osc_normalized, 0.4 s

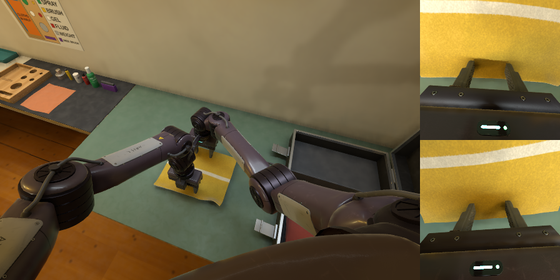R 604 -173 28, 0 0 -100, 64 77 1, 55. L 475 -64 27, 0 -1 -100, -64 -77 0, 56. Base. Head -20 52. Camera 128 -27 760, 57 -21 -79, -34 -94 0

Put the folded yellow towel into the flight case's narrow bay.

[-0.003, 0.008, 0.006, 0.000, 0.000, 0.000, 0.00, 0.000, 0.000, 0.000, 0.000, 0.000, 0.000, -0.03, 0.000, 0.000, 0.000, 0.000, 0.000]
